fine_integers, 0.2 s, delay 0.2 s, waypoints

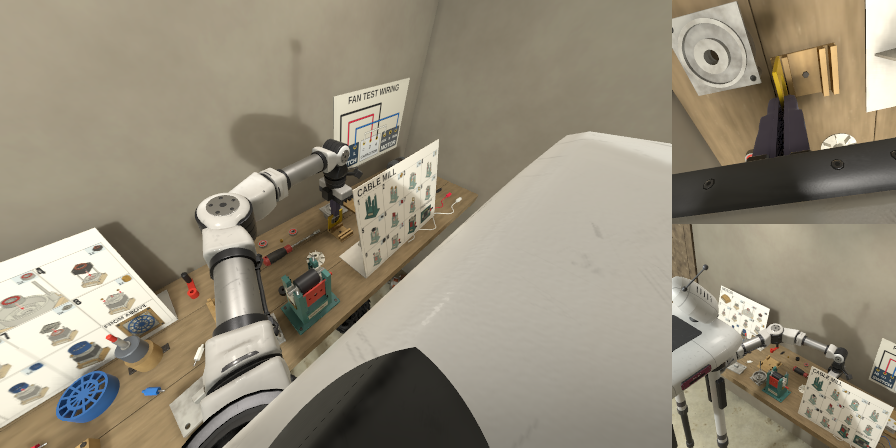R 687 -452 87, 1 0 -100, -100 -1 -1, 3. Base. Camera 232 -55 607, 54 -48 -69, -66 -75 0
68702,-45160,8701,-22221,22105,-119,304,0,0,0

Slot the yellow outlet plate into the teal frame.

67864,-43087,17701,-22245,22126,51,29,-1,-16,1
